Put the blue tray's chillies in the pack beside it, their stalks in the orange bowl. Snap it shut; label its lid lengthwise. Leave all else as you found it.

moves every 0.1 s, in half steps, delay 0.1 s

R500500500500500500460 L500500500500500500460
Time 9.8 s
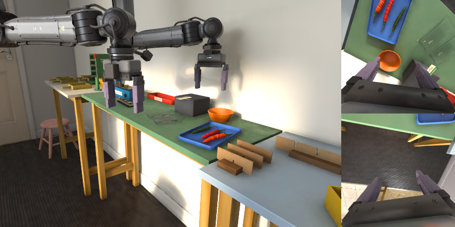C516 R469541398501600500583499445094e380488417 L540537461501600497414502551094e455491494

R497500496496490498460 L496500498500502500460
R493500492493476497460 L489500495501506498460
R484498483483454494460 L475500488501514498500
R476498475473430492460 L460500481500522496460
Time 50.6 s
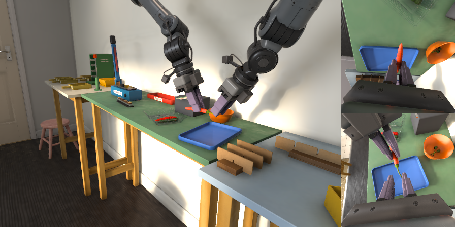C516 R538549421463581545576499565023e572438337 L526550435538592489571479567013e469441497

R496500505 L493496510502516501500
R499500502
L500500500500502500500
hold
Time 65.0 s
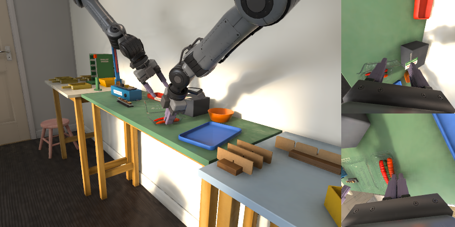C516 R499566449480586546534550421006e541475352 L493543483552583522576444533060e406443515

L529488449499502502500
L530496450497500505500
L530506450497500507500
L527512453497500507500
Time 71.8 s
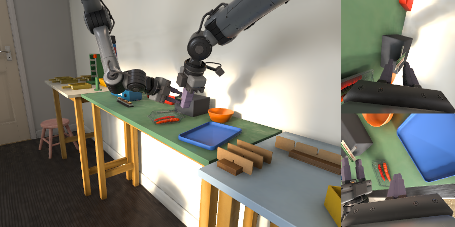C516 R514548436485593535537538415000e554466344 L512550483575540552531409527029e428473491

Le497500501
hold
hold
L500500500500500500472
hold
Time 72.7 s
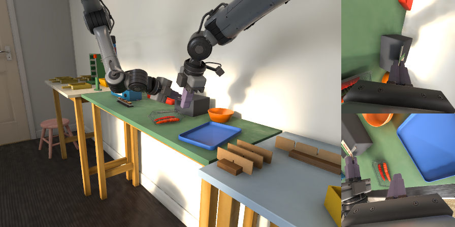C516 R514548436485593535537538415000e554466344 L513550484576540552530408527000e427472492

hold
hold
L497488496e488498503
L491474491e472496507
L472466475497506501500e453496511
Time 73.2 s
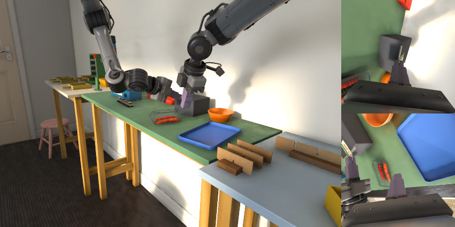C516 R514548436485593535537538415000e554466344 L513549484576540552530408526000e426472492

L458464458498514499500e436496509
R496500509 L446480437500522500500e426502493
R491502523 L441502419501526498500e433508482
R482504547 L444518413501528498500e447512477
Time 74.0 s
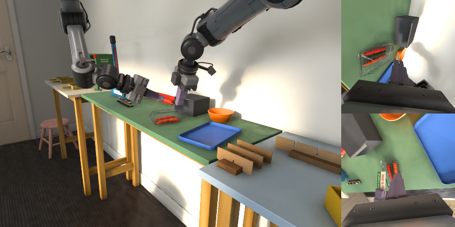C516 R509549449484593534538538415000e549468357 L493547458586541530537409518000e404474488

L500502496
R498500499
L500500500
L500502500
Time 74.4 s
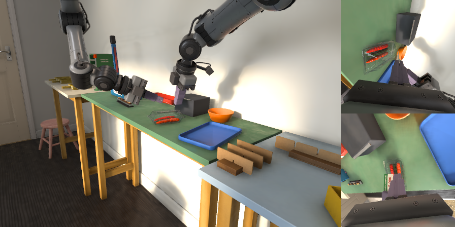C516 R508549451484593534538538415000e548468359 L493547456587541528537409517000e404474487

R499500502 L502512501501502498500
R496502509 L504522502501506498500
R486506529 L500526500
R478512547499502497500 L496526500
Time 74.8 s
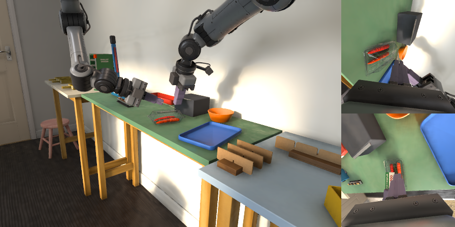C516 R508549452484593534538538415000e548468360 L494550456588540526537409516000e404475487

R476518551 L494518499
R480524542500502500500 L498508499
R490528522 L500502500
R497526505
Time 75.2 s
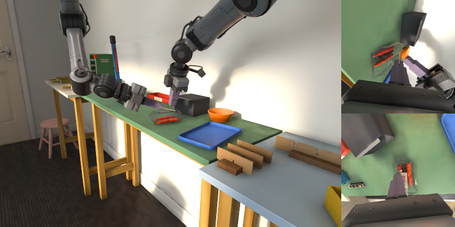C516 R503554463485593534537537415000e540470371 L493554456588540526537409516000e405476485

R501520498
R500514500
hold
hold
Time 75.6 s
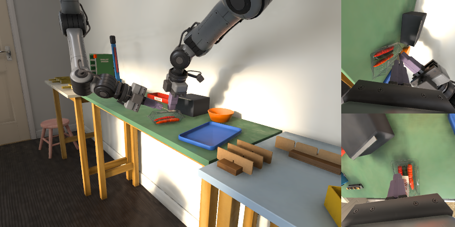C516 R502557463485593534537537415000e539470371 L493554456588540526537409516000e405476485

L498500499500500500510
hold
hold
hold
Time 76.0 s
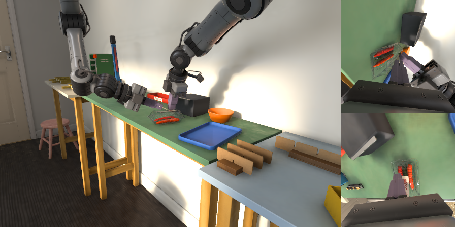C516 R502557463485593534537537415000e539470371 L493554457588540526537409516000e405476485

hold
hold
hold
hold
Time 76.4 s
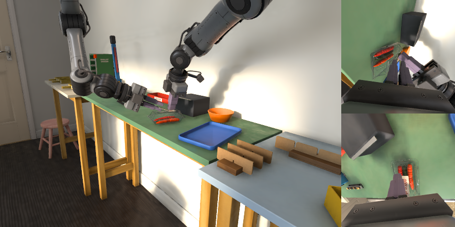C516 R502557463485593534537537415000e539470371 L493554456588540526537409516010e405476485

L487500494
L475496488
L453480478
R501504498 L443460475e447486499
R499492497 L439444475e425478495
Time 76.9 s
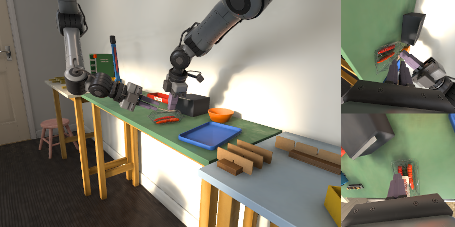C516 R502557463485593534537538415000e539470371 L487552454588540526537409516010e401476485

R494480495 L442438477e419474493
R477478489 L461454484e442480492
R463490485 L480474491e468488493
R473512487 L493488497
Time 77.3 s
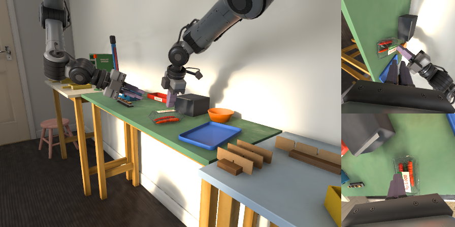C516 R500554462485593534537537415000e540470370 L475540449588541526538409516010e386471484

R489526495 L498496499
R500522500
R500510500
R501504498
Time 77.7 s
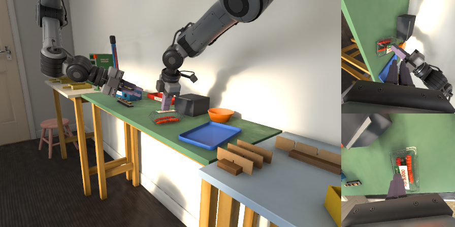C516 R496557460485593534537537415000e538472370 L475539449588540526537409516010e384470483

R497498496
R484486492
R470480488
R474498490
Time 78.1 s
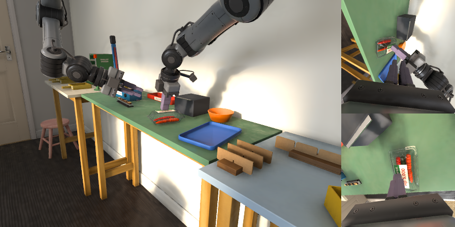C516 R494556460486593534537537415000e538472369 L475539449588540526537409516010e384470483

R486520493
R495520497
R498510499
R499504497
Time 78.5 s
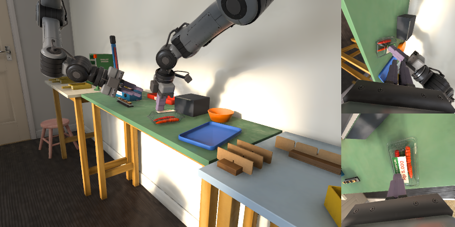C516 R491557458486593534537537415000e537473369 L475539449588540526537409516010e384470483

R500498496
R506476487
R517450475
R531442457
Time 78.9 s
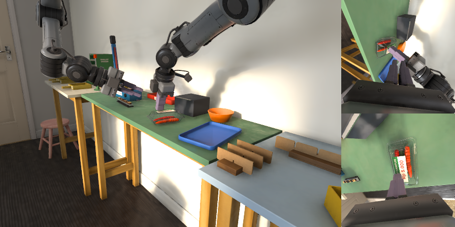C516 R491555457486593534537537415000e538473367 L474539449588540526537409516010e384470483

R537450447
R529466458
R515482478
hold
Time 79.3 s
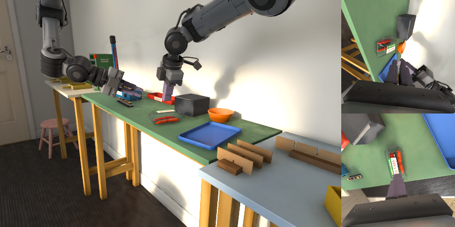C516 R498544447486593534537537415000e546470358 L475539448588540526537409516010e384470483

R500498500
hold
hold
hold
hold
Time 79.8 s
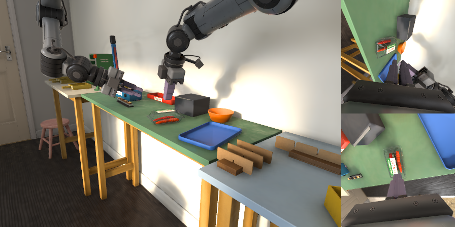C516 R498543446486593534537537415000e547470357 L475539449588540526537409516010e384470483

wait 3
R508494493500500500540 L497496501500500500540
R517488484500500500540 L493490501
R533478467500500500540 L488482503
R544468454500500500540 L482476505e477482507
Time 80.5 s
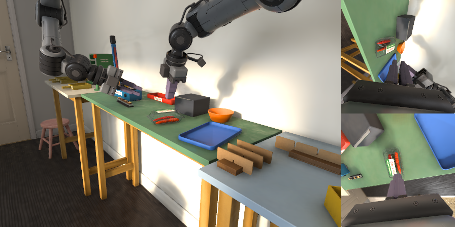C516 R502540442486593534537537415010e550468352 L473536449588540526537409516010e383468484

R549464448500500500539 L480472506e467478504
R546466451 L481472507e473478505
R535474464 L487478505
R523484480 L492486503
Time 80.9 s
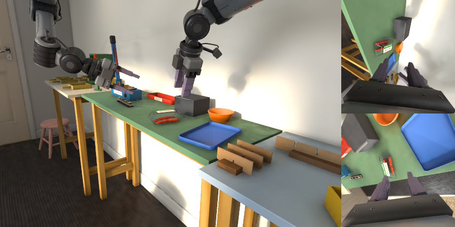C516 R511533433486593535537537415049e555464343 L469531450588541526537409516050e378465485

R509492491
hold
hold
hold
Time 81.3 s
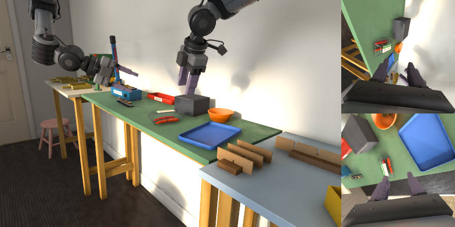C516 R513532431485593534537537415049e557462340 L468530450588540526537409516050e377463486

hold
hold
hold
hold
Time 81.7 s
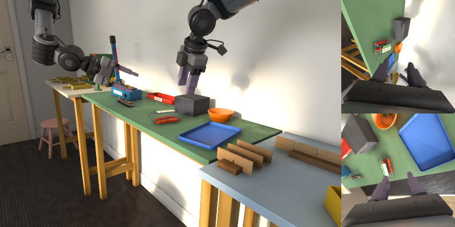C516 R513532431486593534537537415049e557462340 L469530450588540526537409516050e377463486

hold
hold
hold
hold
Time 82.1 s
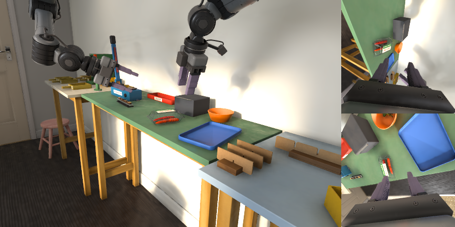C516 R513532431486593534537537415049e557462340 L469530450588540526537409516050e377463486

done
